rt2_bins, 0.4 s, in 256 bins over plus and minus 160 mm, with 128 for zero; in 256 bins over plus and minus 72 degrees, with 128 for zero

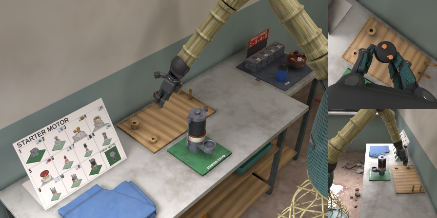R 786 -384 179, 36 -17 -92, -41 -91 1, 47. Camera 690 1177 1358, 4 -78 -62, -100 -5 0

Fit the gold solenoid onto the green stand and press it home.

0 79 168 172 128 128 140 177
